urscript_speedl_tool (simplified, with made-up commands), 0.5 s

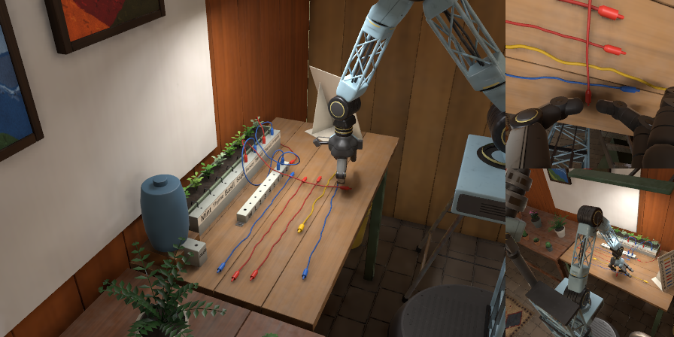R 288 901 1434, 3 100 -1, 25 0 97, 19, tips 0 -23 158, 30 125 157, 0 20 160, -30 122 159. Base. Camera 1750, -2 51 86, 100 3 0

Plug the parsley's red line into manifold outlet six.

speedl(in_tool([-0.010, 0.000, 0.072, -0.02, -0.01, -0.03]), a=5)
rq_move(223)
set_thumb([0.000, 0.000, 0.000])
set_index([0.000, 0.000, 0.000])
set_middle([0.000, 0.000, 0.000])
set_ring([0.000, 0.000, 0.000])
set_base([0.000, 0.000, 0.000])
